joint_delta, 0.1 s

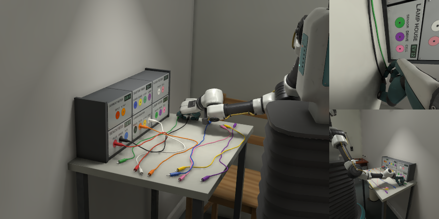R joints 1 36 69 -17 -31 12, 440 -619 3, 5 -70 -72, 100 -2 9, 9, tips 17 29 106, 19 62 108, 6 43 66, -9 40 59, -21 41 53. Torso joints 439. Base. Camera 275 1207 621, 14 -94 -30, -99 -16 2

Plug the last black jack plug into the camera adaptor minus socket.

R526470456375481537501t501499501i500501500m500500500l500500500 B500500500
